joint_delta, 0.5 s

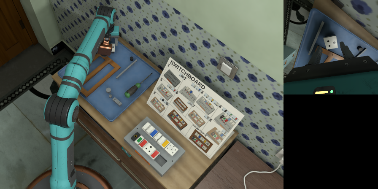R joints -20 21 77 0 82 164, 820 273 68, 0 0 -100, 58 -81 0, 59. Camera 33 -493 1500, 39 27 -88, 58 -82 0

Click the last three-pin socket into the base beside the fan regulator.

R500502505502491512500
